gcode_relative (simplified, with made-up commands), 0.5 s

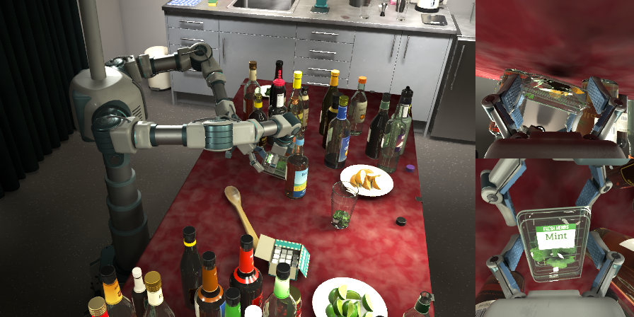R 604 -115 953, -13 31 -94, 47 86 22, 92. L 572 -99 932, 58 -39 -71, 42 90 -14, 96. Camera 215 -1507 1963, 14 81 -57, 98 -17 0

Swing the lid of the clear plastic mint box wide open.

T1 G91 G1 X-4.0 Y1.8 Z17.3 A-0.9 B3.0 C0.8 S81.8
T2 G91 G1 X-8.8 Y3.6 Z9.1 A-1.0 B0.8 C1.0 S96.0
